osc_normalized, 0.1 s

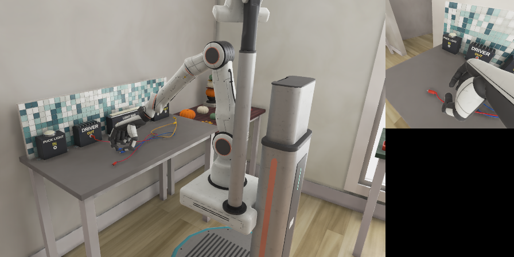R 556 173 44, -12 42 -90, 96 28 0, 9, tips 24 45 154, 25 88 156, 9 61 105, -14 57 94, -31 56 84. Base. Camera -439 947 615, 55 -76 -35, -80 -60 2

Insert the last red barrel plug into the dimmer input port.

[-0.007, 0.018, -0.010, 0.000, 0.000, 0.000, 0.88, 0.000, 0.000, 0.000, 0.000, 0.000, 0.000, 0.000, 0.000, 0.000, 0.000, 0.000, 0.000, 0.000, 0.000, 0.000, 0.000, 0.000, 0.000]
